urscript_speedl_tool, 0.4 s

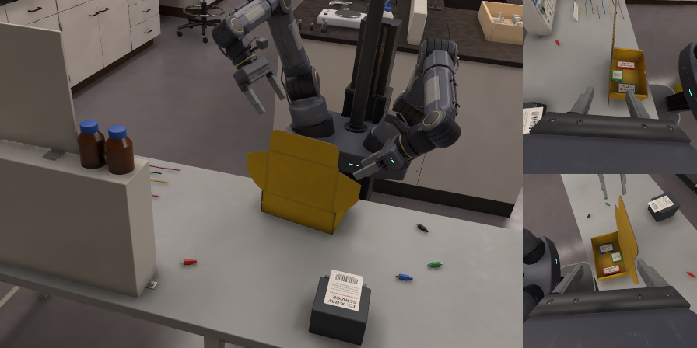R 59 563 1284, 57 75 -33, -55 5 -83, 100. L 297 651 1093, -64 70 31, 43 0 90, 59. Base. Camera 893, 3 53 85, 100 -5 0

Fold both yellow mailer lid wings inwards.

speedl(in_tool([0.009, 0.073, 0.002, 0.10, 0.11, -0.27]), a=5) # right
rq_move(24) # right
speedl(in_tool([0.000, 0.000, 0.002, -0.01, -0.01, 0.01]), a=5) # left
rq_move(132) # left
set_base([0.000, 0.000, 0.000])
